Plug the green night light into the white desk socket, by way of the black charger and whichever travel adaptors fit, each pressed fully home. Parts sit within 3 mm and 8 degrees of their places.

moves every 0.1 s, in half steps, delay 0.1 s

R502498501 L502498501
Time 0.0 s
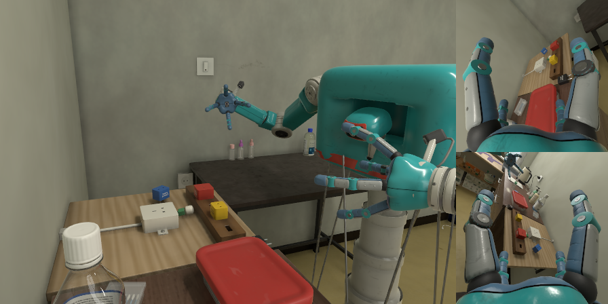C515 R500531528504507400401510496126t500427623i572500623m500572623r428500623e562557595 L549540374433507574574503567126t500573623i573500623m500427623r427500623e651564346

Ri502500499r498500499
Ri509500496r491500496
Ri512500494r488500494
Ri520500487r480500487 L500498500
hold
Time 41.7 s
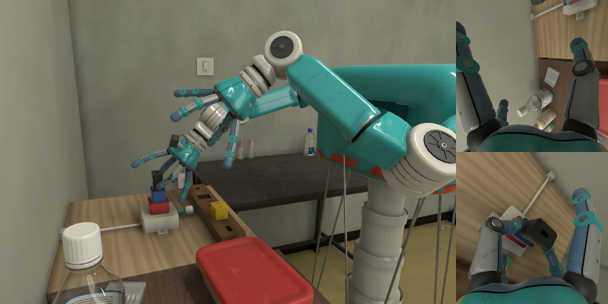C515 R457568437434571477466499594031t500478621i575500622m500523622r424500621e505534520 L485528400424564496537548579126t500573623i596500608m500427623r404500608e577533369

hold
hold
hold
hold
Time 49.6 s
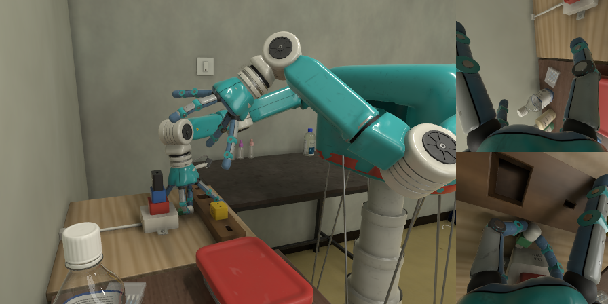C515 R474591450513599499491500400030t500478623i594500611m500521622r408500612e508537511 L485528399424565496537548579126t500573623i596500608m500427623r404500608e577533369

Rt500497501i503500497m500505502r496500497
Rm500502500
Rt500506500i503500498m500495500r498500498
Rt500513500m500487500r498500498
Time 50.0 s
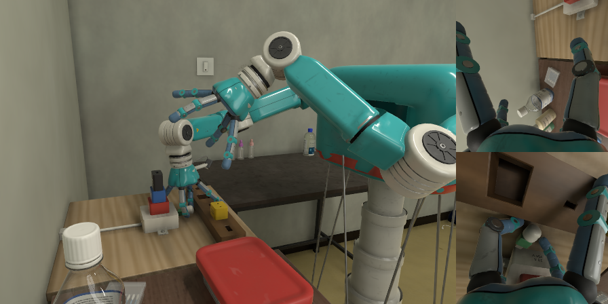C515 R474591450513599499491500400037t500475624i594500611m500525623r406500610e508537511 L485528399424565496537548579126t500573623i596500608m500427623r404500608e577533369

Rt500505498m500494498r499500499
Rt500503499m500497499r498500498
Rt500503499m500497499
Rt500508498i498500502m500491497r499500499
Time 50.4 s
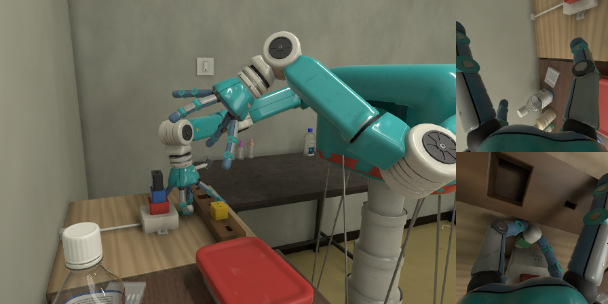C515 R474591450513599499491500400022t500483623i596500609m500518623r406500611e508537511 L485528399424565496537548579126t500573623i596500608m500427623r404500608e577533369

Rt500511496i495500504m500485494r502500501
Rt500511495m500483492r504500503
R502496501i495500504m500484492r505500504
R502488501i495500504r505500504
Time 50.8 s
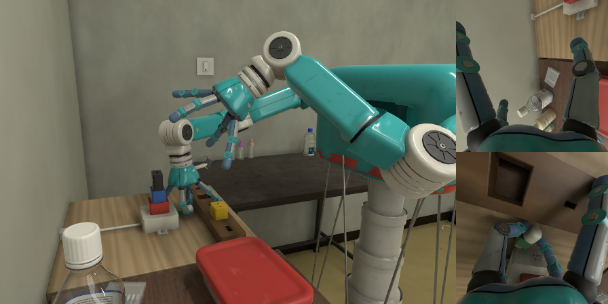C515 R474591450513599499491500400018t500485623i592500612m500516623r410500614e508537511 L485528399424565496537548579126t500573623i596500608m500427623r404500608e577533369

R502478501i495500504
R500454500i494500504r503500502
R498430499i494500504
R494410498497494503500i494500504
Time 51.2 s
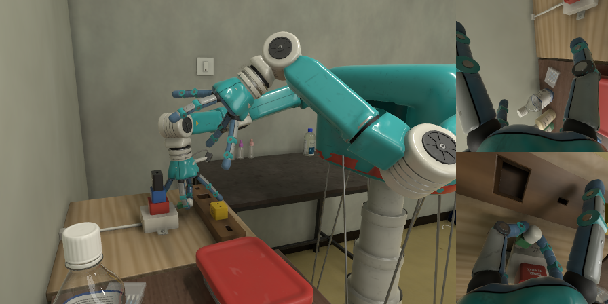C515 R473582450513599499491500400018t500485623i585500617m500516623r415500617e506533511 L485528399424565496537548579126t500573623i596500608m500427623r404500608e577533369

R495402496491486507500i494500503r502500501
R493402495484476515500 L501500503502500501500
R491404495479468522500r503500502 L502504505504502501500
R489406494478462526500i497500502r503500502e490476533 L502514511510504502500
